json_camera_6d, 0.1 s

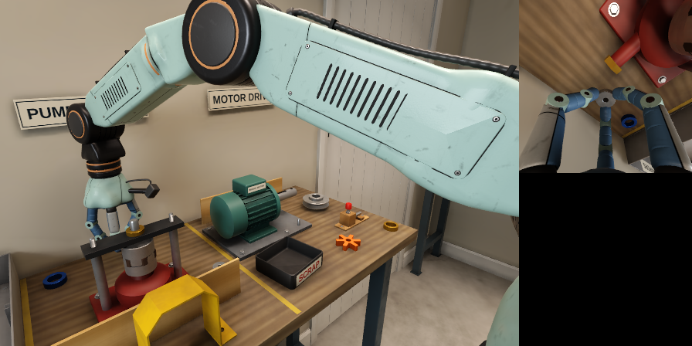R -299 144 630, 1 95 31, -56 26 -79, 23, tips 0 -20 146, 17 10 146, -17 10 145. Base. Camera 390, -2 -95 -31
{"arm": {"position": [-0.299, 0.144, 0.630], "rotation": [0.830, 0.161, -0.533, -0.557, 0.263, -0.788], "gripper": 0.023, "thumb": [0.000, -0.020, 0.146], "index": [0.017, 0.010, 0.146], "middle": [-0.017, 0.010, 0.145]}, "base": [0.000, 0.000, 0.000]}

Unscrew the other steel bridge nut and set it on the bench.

{"arm": {"position": [-0.299, 0.171, 0.639], "rotation": [0.776, 0.188, -0.602, -0.631, 0.252, -0.734], "gripper": 0.008, "thumb": [0.000, -0.005, 0.138], "index": [-0.001, -0.001, 0.135], "middle": [0.001, -0.001, 0.135]}, "base": [0.000, 0.000, 0.000]}
